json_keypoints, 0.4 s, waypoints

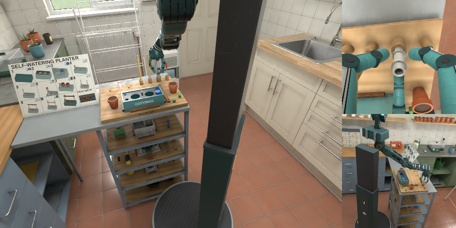R 431 -459 102, 0 0 -100, -99 -12 0, 35, tips 0 -26 152, 22 13 153, -22 13 152. Base. Camera -188 588 661, 36 -71 -61, -90 -43 -4
{"arm": {"points": [430.9, -459.2, 222.1, 458.3, -456.0, 102.1, 403.6, -462.5, 102.1], "thumb": [0.0, -25.9, 152.2], "index": [22.3, 12.9, 152.7], "middle": [-22.4, 12.9, 152.1]}, "base": [0.0, 0.0, 0.000]}

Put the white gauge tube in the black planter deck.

{"arm": {"points": [431.3, -459.0, 222.3, 456.8, -456.2, 102.3, 405.8, -462.3, 102.3], "thumb": [0.0, -23.4, 152.2], "index": [18.8, 10.9, 152.7], "middle": [-19.9, 11.9, 152.1]}, "base": [-0.2, 0.0, 0.000]}
